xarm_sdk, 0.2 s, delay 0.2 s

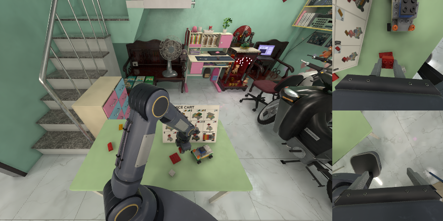R 221 -441 1014, 0 1 -100, -10 -99 -1, 110. L 416 86 837, 0 0 -100, -75 -66 0, 31. Base. Camera 48 32 1506, 67 30 -68, 40 -91 0
right.set_servo_cartesian([220.6, -441.4, 1013.8, -179.7, -0.2, -6.0])
right.set_gripper_position(850)
left.set_servo_cartesian([416.2, 86.2, 836.7, -180.0, 0.3, -49.0])
left.set_gripper_position(236)
base.move(0.0, 0.0, 0.0)

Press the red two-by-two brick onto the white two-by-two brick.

left.set_servo_cartesian([479.7, -14.1, 865.6, -180.2, 0.1, -45.7])
left.set_gripper_position(151)
